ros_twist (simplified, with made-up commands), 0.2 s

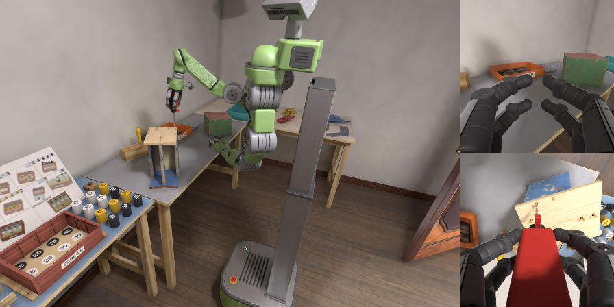R 621 -49 1241, 22 6 -97, -26 97 0, 35, tips 19 -24 145, 18 26 145, -18 24 145, -18 -24 145. L 466 -252 979, 77 -64 0, -64 -77 0, 11, tips 18 14 147, 18 -14 146, -18 -14 147, -18 13 146. Base. Camera -99 1016 1620, 29 -83 -47, -93 -36 5

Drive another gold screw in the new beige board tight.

right_twist: {linear: {x: -0.014, y: -0.008, z: -0.015}, angular: {x: 0.00, y: 0.00, z: 0.00}}
right_gripper: {position: 0.020}
right_thumb: {thumb_x: 0.000, thumb_y: 0.000, thumb_z: 0.000}
right_index: {index_x: 0.000, index_y: 0.000, index_z: 0.000}
right_middle: {middle_x: 0.000, middle_y: 0.000, middle_z: 0.000}
right_ring: {ring_x: 0.000, ring_y: 0.000, ring_z: 0.000}
left_twist: {linear: {x: 0.002, y: 0.000, z: -0.001}, angular: {x: 0.00, y: 0.00, z: 0.00}}
left_gripper: {position: 0.012}
left_thumb: {thumb_x: 0.000, thumb_y: 0.000, thumb_z: 0.000}
left_index: {index_x: 0.000, index_y: 0.000, index_z: 0.000}
left_middle: {middle_x: 0.000, middle_y: 0.000, middle_z: 0.000}
left_ring: {ring_x: 0.000, ring_y: 0.000, ring_z: 0.000}
cmd_vel: {linear: {x: 0.000, y: 0.000}, angular: {z: 0.00}}
